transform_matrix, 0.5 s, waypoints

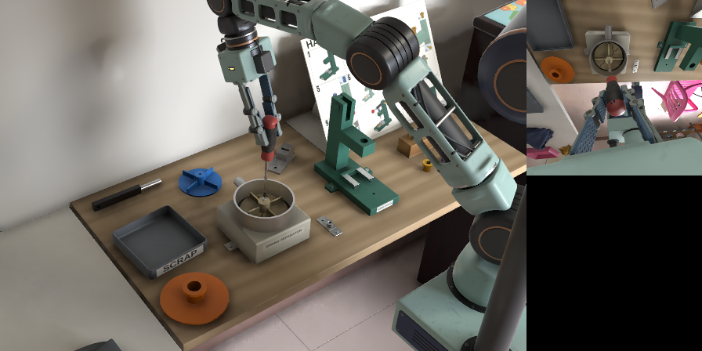R 513 138 1054, -36 -8 -93, 25 -97 -1, 32. Base. Camera -466 935 1949, 61 -49 -63, -61 -79 3
matrix: 0.899 0.248 -0.361 0.513 0.235 -0.969 -0.082 0.138 -0.370 -0.011 -0.929 1.054; gripper: 0.032
base: 0.000 0.000 0.000

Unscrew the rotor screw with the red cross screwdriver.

matrix: 0.901 0.241 -0.360 0.512 0.227 -0.971 -0.082 0.139 -0.369 -0.008 -0.930 1.047; gripper: 0.001
